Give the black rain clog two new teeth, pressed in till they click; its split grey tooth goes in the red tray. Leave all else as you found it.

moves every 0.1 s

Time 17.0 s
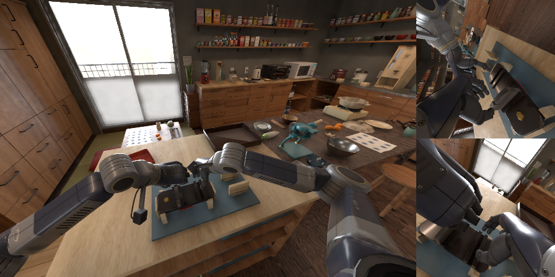C535 R492615342479598495459496591046t515516624i524577626m506578625r490540566l478539560e590582309 L470610335485587547405500469032t515476624i521430625m504430625r488429622l472427609e390594271 E490533

R499503498 L500503499
R497507498 L500507499t500496500i500504500m500504500r500504500l500504500
R494513497499500499500 L500516499i500505500r500505500
R492518496 L499524499t500496500i500505500m500505500r500505500l500505500
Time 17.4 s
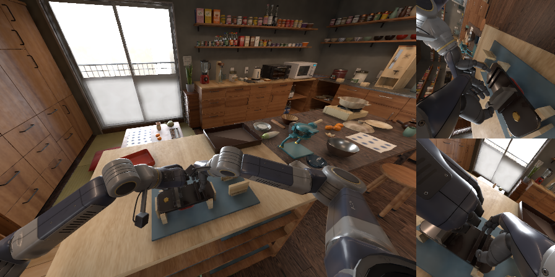C535 R490619341480598494459497591046t515516624i524577626m506578625r490540566l478539560e589584309 L470615335484587547405500469025t515473624i521434625m504433625r488433622l472430609e390596270 E490533

R493517496 L499523499t500496500i500505500m500505500r500505500l500505500
R496514497e497505500 L499518499t500496500i500505500m500505500r500505500l500506500
R499511498 L500510499i500505500m500505500r500505500l500506500
R501510499 L501504498t500496500i500505500m500505500r500505500l500506500
